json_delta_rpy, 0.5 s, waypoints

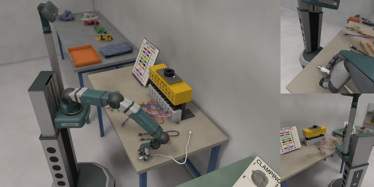R 518 -233 820, -29 -36 -88, -49 85 -19, 7, tips 19 30 107, 18 60 108, 7 45 63. Base. Camera 516 -1315 2060, 0 83 -56, 100 0 -1

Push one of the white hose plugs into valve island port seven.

{"arm": {"position": {"x": 2.0, "y": 2.9, "z": 8.8}, "rotation": {"roll": 0.0, "pitch": 0.0, "yaw": 0.2}, "grip": 0.18, "thumb": {"thumb_x": -1.4, "thumb_y": -5.0, "thumb_z": -0.9}, "index": {"index_x": -1.0, "index_y": 12.0, "index_z": -1.1}, "middle": {"middle_x": 0.0, "middle_y": -1.6, "middle_z": 10.6}}, "base": {"forward": 0.2, "left": 0.0, "turn_left": 0.0}}
